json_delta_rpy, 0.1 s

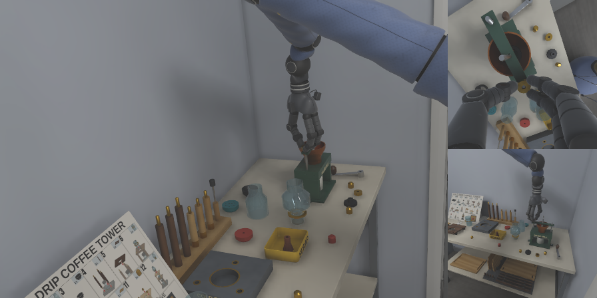R 421 -850 988, -1 0 -100, -62 79 1, 16, tips 0 -20 176, 15 18 178, -15 19 178. Base. Camera 506 687 1620, 11 -92 -37, -99 -6 -13

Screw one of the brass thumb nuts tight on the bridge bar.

{"arm": {"position": {"x": 0.3, "y": 0.5, "z": -0.2}, "rotation": {"roll": 0.1, "pitch": -0.4, "yaw": -10.5}, "grip": 0.01}}
